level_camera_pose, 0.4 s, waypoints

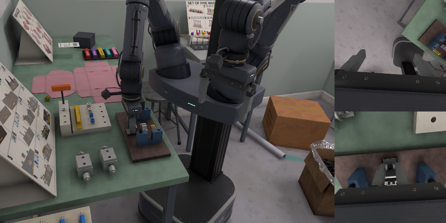R -89 593 841, 0 100 0, -34 0 94, 21. L 163 347 604, 0 100 0, -75 0 66, 110. Base. Camera 633, 4 52 85, 100 -7 0
R478648460500600500466500594021 L541587401500600500425500566110 B500500500

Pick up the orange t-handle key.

R478644460500600499466501594022
